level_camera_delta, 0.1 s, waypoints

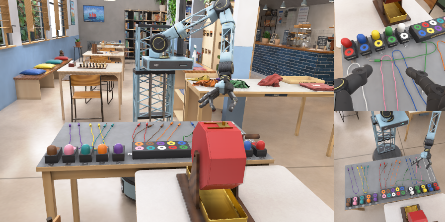R 337 428 1446, -16 72 -68, -97 3 25, 74, tips 0 -50 176, 30 125 157, 0 47 178, -30 124 157. Base. Camera 614, 1 31 95, 100 -4 0

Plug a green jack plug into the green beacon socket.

R501505497498510500500t500500500i500500500m500500500r500500500 B500500500
